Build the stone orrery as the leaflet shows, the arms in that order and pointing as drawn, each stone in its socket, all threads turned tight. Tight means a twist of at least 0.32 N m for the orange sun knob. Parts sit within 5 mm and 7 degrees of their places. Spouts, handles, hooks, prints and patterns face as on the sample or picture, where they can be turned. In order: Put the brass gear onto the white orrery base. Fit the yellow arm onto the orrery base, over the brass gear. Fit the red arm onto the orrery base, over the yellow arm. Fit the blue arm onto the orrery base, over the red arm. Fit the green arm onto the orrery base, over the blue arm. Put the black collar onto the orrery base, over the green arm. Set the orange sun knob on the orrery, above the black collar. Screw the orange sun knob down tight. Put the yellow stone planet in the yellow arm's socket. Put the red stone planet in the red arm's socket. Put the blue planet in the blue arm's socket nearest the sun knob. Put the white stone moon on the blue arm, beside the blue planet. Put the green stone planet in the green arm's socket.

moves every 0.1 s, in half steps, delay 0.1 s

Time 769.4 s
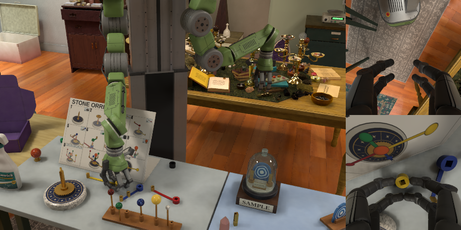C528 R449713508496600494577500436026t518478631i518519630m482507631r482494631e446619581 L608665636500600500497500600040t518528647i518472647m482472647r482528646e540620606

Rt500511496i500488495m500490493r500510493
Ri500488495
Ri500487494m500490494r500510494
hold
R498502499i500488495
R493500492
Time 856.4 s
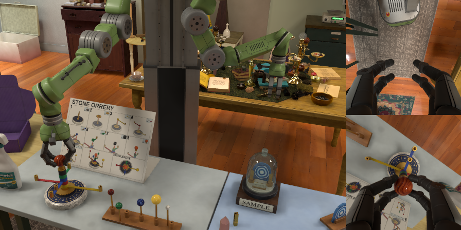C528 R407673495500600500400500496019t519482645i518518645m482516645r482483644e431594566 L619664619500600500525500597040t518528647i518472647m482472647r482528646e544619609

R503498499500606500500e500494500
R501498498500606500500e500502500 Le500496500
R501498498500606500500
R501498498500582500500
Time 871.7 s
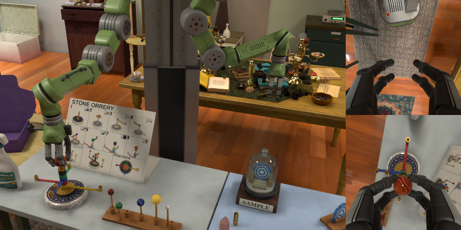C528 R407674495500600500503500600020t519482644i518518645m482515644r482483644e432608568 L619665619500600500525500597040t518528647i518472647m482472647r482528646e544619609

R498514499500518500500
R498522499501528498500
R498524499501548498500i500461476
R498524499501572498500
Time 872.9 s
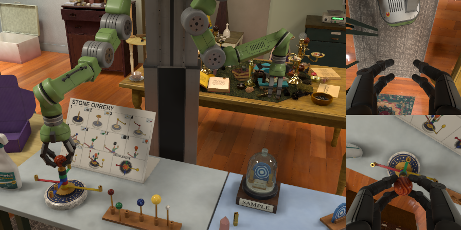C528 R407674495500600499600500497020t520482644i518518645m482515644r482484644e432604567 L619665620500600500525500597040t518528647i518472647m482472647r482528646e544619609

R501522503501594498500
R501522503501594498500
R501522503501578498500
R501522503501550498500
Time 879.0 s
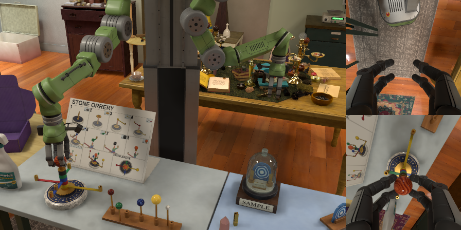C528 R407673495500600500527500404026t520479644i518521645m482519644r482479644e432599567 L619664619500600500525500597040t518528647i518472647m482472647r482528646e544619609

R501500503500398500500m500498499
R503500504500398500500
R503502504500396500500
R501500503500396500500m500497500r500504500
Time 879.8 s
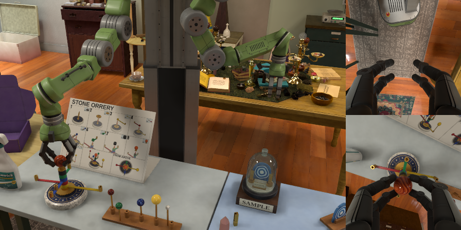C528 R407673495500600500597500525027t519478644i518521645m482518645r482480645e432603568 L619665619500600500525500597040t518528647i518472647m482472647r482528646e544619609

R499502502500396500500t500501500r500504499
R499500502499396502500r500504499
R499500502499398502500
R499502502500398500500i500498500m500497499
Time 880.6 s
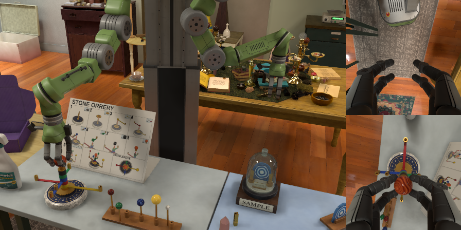C528 R407673495500600499508501600027t519479644i518521645m482519645r482481644e432606568 L619665619500600500525500597040t518528647i518472647m482472647r482528646e544619609

Rr500504498
Rt499500502i500495500m500496500r500504500
Rt499509498i500482494m500483494r500516495
Rt499518494i500471487m500472487r500528488
R500502500t500525488i500463479m500464479r500536480
Rt500527487i500461477m500462477r500539477
R500508500500506500500t499527485i500460475m500460475r500540475
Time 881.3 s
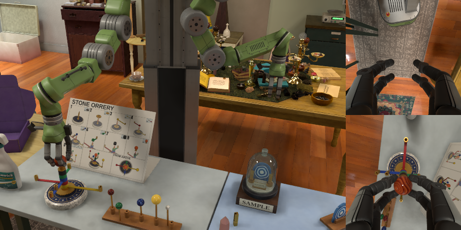C528 R407673495500600499508501600021t519482644i518518645m482516644r482483644e432606568 L619665619500600500525500597040t518528647i518472647m482472647r482528646e544619609

R500514500500512500500t499526486i500459475
R499520502500522500500r500538476
R499526502500536500500
R499526502503558499500
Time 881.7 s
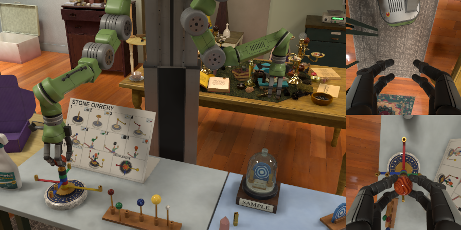C528 R407674495500600499520501598020t520483644i518518645m482516644r482484644e432606568 L619665620500600500525500597040t518528647i518472647m482472647r482528646e544619609

R499526502503574499500
R499526502501582498500
R499526502501584498500
R499526502501586498500
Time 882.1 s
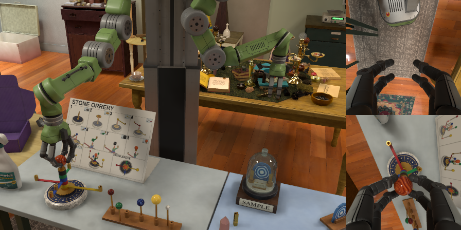C528 R407674495500600499568501573020t520483644i518519644m482516644r482484644e432604567 L619665620500600500525500597040t518528647i518472647m482472647r482528646e544619609

R499526502501582498500
R501526503503560499500
R501526503503536499500
hold
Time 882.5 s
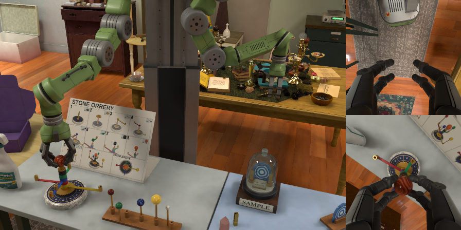C528 R407674495500600499595501531020t520483644i518518644m482516644r482484644e432603567 L619665620500600500525500597040t518528647i518472647m482472647r482528646e544619609

R501526503501506498500
hold
hold
R501526503503542499500
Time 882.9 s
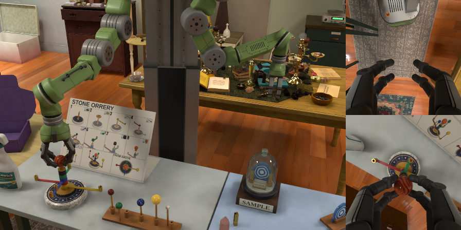C528 R407674495500600499596500527020t520483644i518518644m482516644r482484644e432603567 L619665620500600500525500597040t518528647i518472647m482472647r482528646e544619609

R501526503501584498500
R501526503501600498500
R501526503501602498500
R501526503503602499500
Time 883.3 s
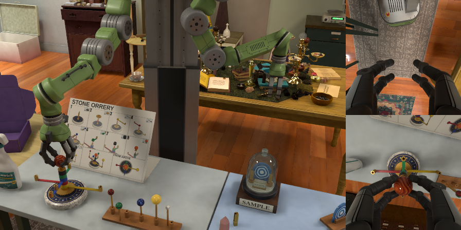C528 R407674495500600499595500469020t520483644i518518644m482515644r482484644e431601567 L619665620500600500525500597040t518528647i518472647m482472647r482528646e544619609

R501526503503596499500
R503526504501570498500
R503526504501540498500
R503526504501518498500
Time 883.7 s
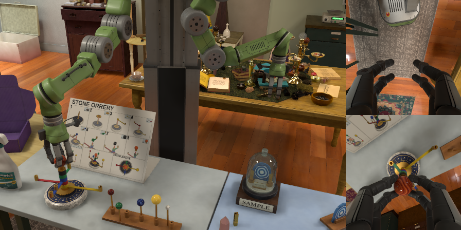C528 R407674495499600499562499421020t520482644i518518644m482515644r482484644e431599567 L619665620500600500525500597040t518528647i518472647m482472647r482528646e544619609

hold
hold
R503526504501542498500
R503526504502584496500
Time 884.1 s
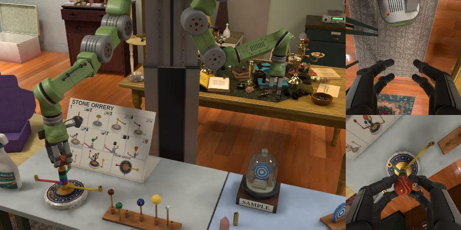C528 R407674495499600499555499416020t520482644i518518644m482515644r482484644e431599567 L619665620500600500525500597040t518528647i518472647m482472647r482528646e544619609

R504526502502600496500
R504524502501600498500
R504524502501602498500e502500501
R504524502501598498500
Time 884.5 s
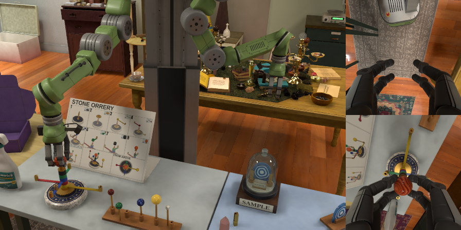C528 R407674495500600499485499401020t520482644i518518644m482515644r482483644e431596566 L619665620500600500525500597040t518528647i518472647m482472647r482528646e544619609

R504524502501570498500
R504524502501540498500
R504524500501518498500
hold
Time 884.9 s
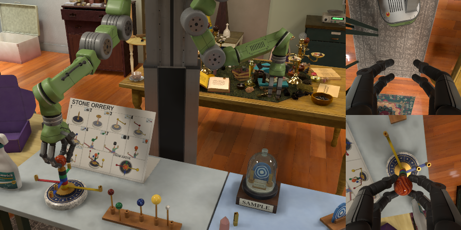C528 R407674495500600499444499417020t520482644i518518644m482515644r482483644e431595566 L619665620500600500525500597040t518528647i518472647m482472647r482528646e544619609

hold
R504524500501542498500
R504524500501584498500
R504524500501600498500
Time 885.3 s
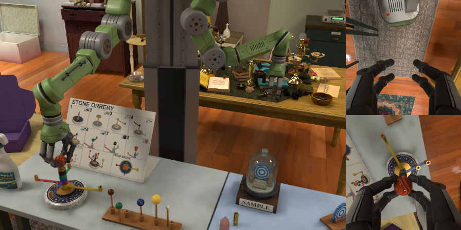C528 R407674495500600499428499431020t520482644i518518644m482515644r482483644e431594566 L619665620500600500525500597040t518528647i518472647m482472647r482528646e544619609

R503524499501602498500
R503524499501602498500
R503524499501596498500
R503524499501570498500
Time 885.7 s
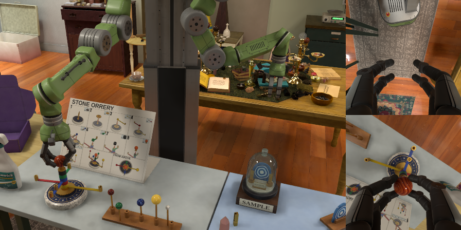C528 R407674495500600499400500498020t520482644i518518644m482515644r482484644e431591565 L619665620500600500525500597040t518528647i518472647m482472647r482528646e544619609

R503524499501540498500
R501524498500518500500
hold
R501524498501502498500
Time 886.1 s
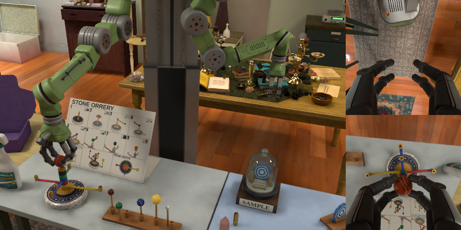C528 R407674495499600499403500525020t520482644i518518644m482515644r482484644e431590565 L619665620500600500525500597040t518528647i518472647m482472647r482528646e544619609

hold
hold
R501524498501538498500
R501524498501576498500
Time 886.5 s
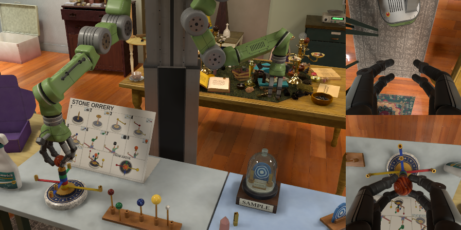C528 R407674495500600499404500528020t520482644i518518644m482515644r482484644e431590564 L619665620500600500525500597040t518528647i518472647m482472647r482528646e544619609

R501524498500590500500
R501524498500588500500
R501524498501566498500
R501524498501538498500
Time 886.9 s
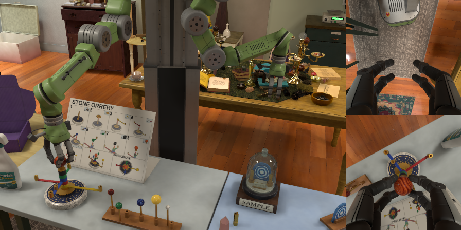C528 R407674495500600499439501579020t520482644i518518644m482515644r482484644e431588564 L619665620500600500525500597040t518528647i518472647m482472647r482528646e544619609

R499524497501518498500
hold
Re505554516
Re507556517
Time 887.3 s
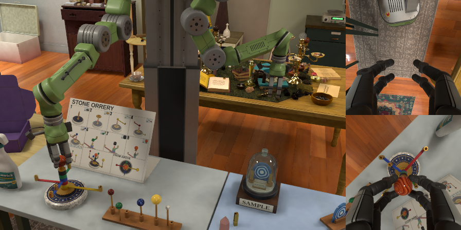C528 R407674495500600499448501586020t520482644i518518644m482515644r482484644e430588564 L619665620500600500525500597040t518528647i518472647m482472647r482528646e544619609

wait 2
R500510500t499519491i500468483m500469483r500530484
R500498500t500507497i500488496m500488496r500511496
R499498497t500499500i500500501m500500501r500501500
R501498498500496500500i500501500m500501500r500499500
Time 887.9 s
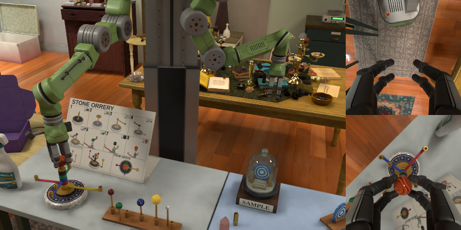C528 R407674495501600500448500586022t520481644i518519645m482516645r482483644e431588565 L619665619500600500525500597040t518528647i518472647m482472647r482528646e544619609

R500498500499476502500t500498500i500501500m500500499
R498500499497452501500i500500499m500500499r500499500
R498500499498426499500
R498500499500406500500
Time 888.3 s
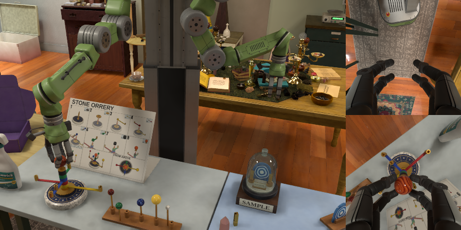C528 R407673495500600500429500570027t520479644i518522645m482519645r482481645e431589565 L619664619500600500525500597040t518528647i518472647m482472647r482528646e544619609

R498500499500398500500r500500499
R500500500498396499500i500498499
R500500500498396499500
R501500498499396502500
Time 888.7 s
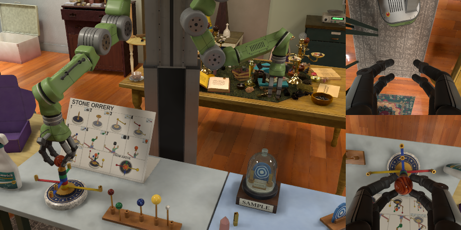C528 R407673495501600500400501502027t520479644i518522645m482519645r482481644e431592566 L619664619500600500525500597040t518528647i518472647m482472647r482528646e544619609

R501500498499396502500
R501500498500396500500m500499499r500501500
R501500498498396499500i500498499
R503500499498396499500
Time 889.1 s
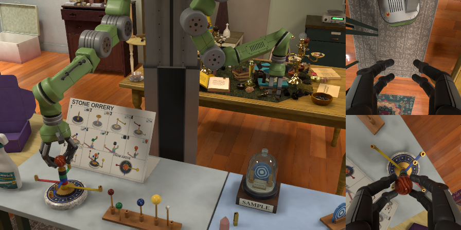C528 R407673495500600500427500431027t520479644i518522645m482519644r482480644e431594566 L619664619500600500525500597040t518528647i518472647m482472647r482528646e544619609

R503500499500396500500
R503500499500396500500i500498500r500502500
R504500502500396500500
R504500502500396500500t499500500m500499500
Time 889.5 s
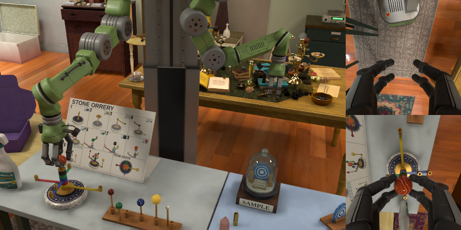C528 R407673495500600500497500400026t520479644i518521645m482519644r482480644e431597567 L618664619500600500525500597040t518528647i518472647m482472647r482528646e544619609

R504502502500394500500
R504502502500396500500m500498500
R504502502500396500500r500503499
R501502503500396500500
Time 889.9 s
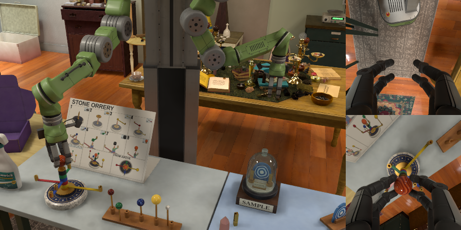C528 R407673495500600500568500427027t519479644i518521645m482518644r482480645e432599567 L619664619500600500525500597040t518528647i518472647m482472647r482528646e544619609

R501502503500396500500
R501502503500398500500t501501500r500503499
R501502503500398500500t501501499i500498499
R501502503500396500500
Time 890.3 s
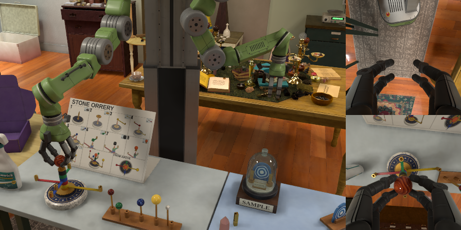C528 R407673495500600500600500496026t520479644i518521645m482518644r482480644e432601567 L619665619500600500525500597040t518528647i518472647m482472647r482528646e544619609

R501502503500396500500
R501502503500396500500r500504499
R499502502500396500500
R499502502498398499500
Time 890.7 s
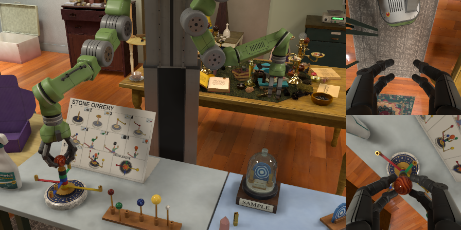C528 R407673495500600500574500567026t520479643i518521645m482518644r482481644e432603567 L619665619500600500525500597040t518528647i518472647m482472647r482528646e544619609

R499500502498398499500
R499502502499404502500
R499502502499440502500t499501501
R499502502500478500500
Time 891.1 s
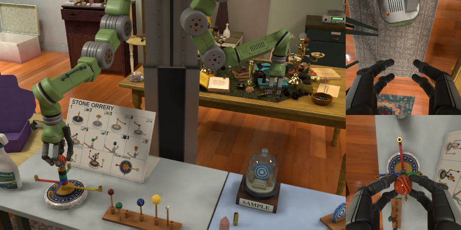C528 R407673495500600500512500599026t520479643i518521645m482519645r482481644e432605568 L619665619500600500525500597040t518528647i518472647m482472647r482528646e544619609

Ri500497500
Rm500498499
Rt499500501i500496500m500496500r500504500
Rt499512497i500480493m500480493r500519494
Rt499524490i500464482m500465482r500534483
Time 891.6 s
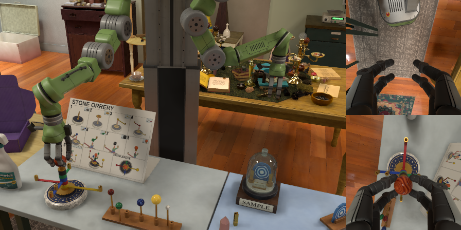C528 R407673495500600500508500600024t519480645i518520645m482518645r482482645e432605568 L619665619500600500525500597040t518528647i518472647m482472647r482528646e544619609

Rt499529485i500458475m500459474r500541475
Rt499523489i500465481m500466481r500534481
R500508500500506500500t499526486i500462477m500463477r500537477
R500514500500512500500t499527486i500460476m500461476r500539476
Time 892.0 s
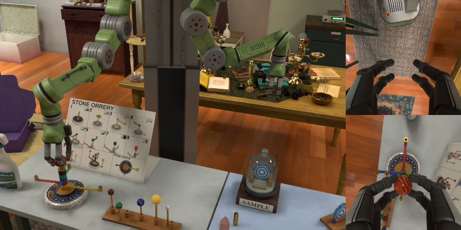C528 R407673495500600500509500600021t519482644i518518645m482516644r482484644e432605568 L619665619500600500525500597040t518528647i518472647m482472647r482528646e544619609

R499520502500524500500
R499526502500536500500r500538476
R499528502501556498500
R499526502501574498500
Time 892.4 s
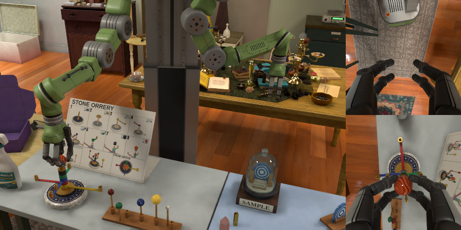C528 R407674495500600499536501593020t519482644i518518644m482516644r482484644e432604567 L619665620500600500525500597040t518528647i518472647m482472647r482528646e544619609

R499526502501582498500
R499526502501584498500
R499526502501586498500
R499526502501582498500
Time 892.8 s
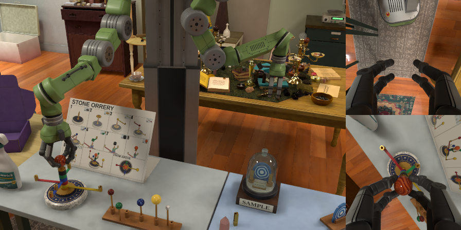C528 R407674495500600499583501555020t519482644i518518644m482516644r482484644e432603567 L619665620500600500525500597040t518528647i518472647m482472647r482528646e544619609

R499526502501560498500
R501526503503536499500
R501526503503516499500
R501526503501506498500
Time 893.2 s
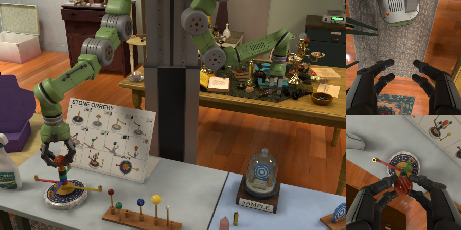C528 R407674495499600499596501527020t519482644i518518644m482516644r482484644e432602567 L619665620500600500525500597040t518528647i518472647m482472647r482528646e544619609

hold
hold
R501526503501542498500
R501526503501584498500
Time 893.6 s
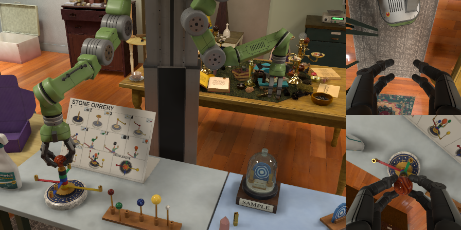C528 R407674495500600499599501515020t519482644i518518644m482516644r482484644e432601567 L619665620500600500525500597040t518528647i518472647m482472647r482528646e544619609

R501526503501600498500
R501526503502602496500
R501526503502602496500
R501526503501596498500
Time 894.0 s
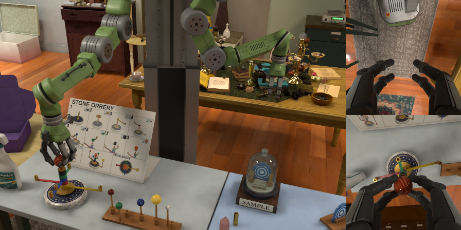C528 R407674495500600499583499444020t520482644i518518644m482515644r482484644e431599566 L619665620500600500525500597040t518528647i518472647m482472647r482528646e544619609

R503526504503570499500
R503526504503540499500
R503526504501518498500
hold
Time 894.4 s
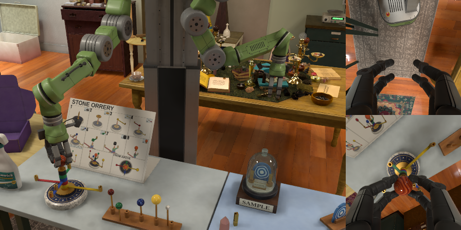C528 R407674495500600499558500419020t520482644i518518644m482515644r482484644e431598566 L619665620500600500525500597040t518528647i518472647m482472647r482528646e544619609

hold
R503526504501542498500
R503526504501584498500
R504526502501600498500
